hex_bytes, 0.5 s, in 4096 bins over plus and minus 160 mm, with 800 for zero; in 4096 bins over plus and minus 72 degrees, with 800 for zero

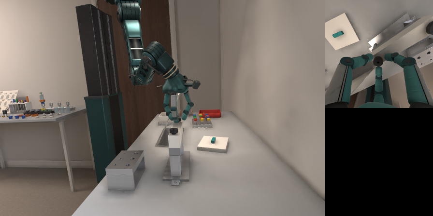R 44 158 660, 0 100 0, -97 0 -26, 34, tips 0 -25 153, 22 12 153, -22 13 153. Base. Camera 317, -1 18 98, 100 7 0

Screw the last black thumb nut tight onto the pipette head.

7FA8028008007FF80EF5B8008907FF7937BC8028797B6806800800800
